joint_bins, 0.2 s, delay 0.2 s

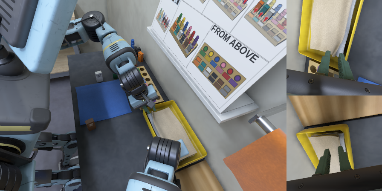R joints 133 63 -99 114 -101 67 -38, 563 -291 882, 42 13 -90, -90 1 -43, 20. L joints 138 5 -103 90 -100 68 -3, 561 -78 883, 41 -15 -90, -91 1 -42, 20. Torso joints 313. Base. Camera 348 -407 1440, 29 58 -77, 93 -35 9

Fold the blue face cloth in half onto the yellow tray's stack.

129 129 129 128 129 129 128 45 129 129 129 129 129 129 128 46 128 128 128 128
